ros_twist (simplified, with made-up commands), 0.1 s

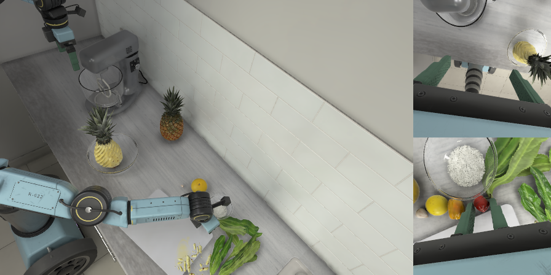R 538 -630 811, 26 -1 -97, -1 -100 1, 26. L 397 15 1164, 0 0 -100, 0 -100 0, 110. Camera 216 -851 1763, 46 43 -78, 77 -62 12

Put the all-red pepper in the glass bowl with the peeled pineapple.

right_twist: {linear: {x: -0.023, y: 0.001, z: 0.090}, angular: {x: 0.00, y: 0.00, z: 0.00}}
right_gripper: {position: 0.025}
left_twist: {linear: {x: 0.000, y: 0.000, z: 0.000}, angular: {x: 0.00, y: 0.00, z: 0.00}}
left_gripper: {position: 0.110}
